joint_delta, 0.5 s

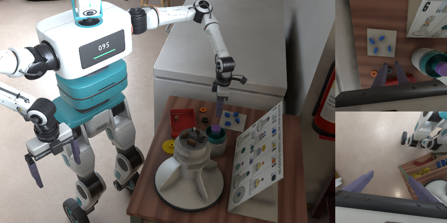R joints -16 121 9 122 112 -67 34, 357 -362 978, 0 0 -100, 0 100 0, 128. L joints 91 72 -113 100 -93 68 70, 417 411 816, 0 -1 -100, 66 -75 0, 29. Torso joints 369. Base. Camera 1111 -635 1881, -53 54 -66, 70 71 2

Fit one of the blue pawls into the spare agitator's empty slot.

L464445511361540473413500 B500500500
